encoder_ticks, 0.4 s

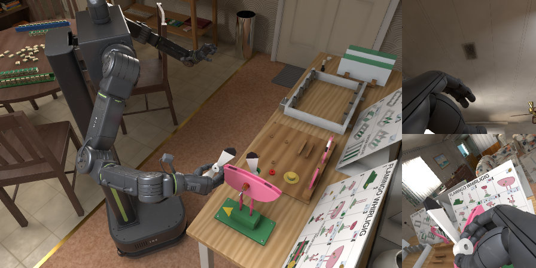R joints -37 20 75 109 103 -64 30, 257 -548 291, 76 60 -26, 60 -80 -11, 16, tips 13 24 104, 20 54 105, 5 53 105, -8 35 47, -18 35 43. L joints 36 46 -70 67 32 73 64, 519 183 221, 22 -97 0, -44 -10 -89, 36, tips 13 -15 105, 20 -64 106, 5 -64 106, -8 -34 55, -18 -33 50. Torso joints 827. Base. Camera 62 -1070 981, 21 69 -70, 94 -33 -4
1633,2277,2907,3293,3217,1323,2387,16,13,24,104,20,54,105,5,53,105,-8,35,47,-18,35,43,2463,2574,1246,2811,2416,2882,2773,36,13,-15,105,20,-64,106,5,-64,106,-8,-34,55,-18,-33,50,827,0,0,2048

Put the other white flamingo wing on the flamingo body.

1777,2373,2868,2909,3318,1262,2227,2,14,34,101,19,47,103,5,48,103,-8,35,47,-18,35,43,2463,2573,1247,2810,2416,2882,2773,36,14,-15,105,20,-63,105,5,-64,106,-8,-34,55,-17,-33,49,827,0,0,2048
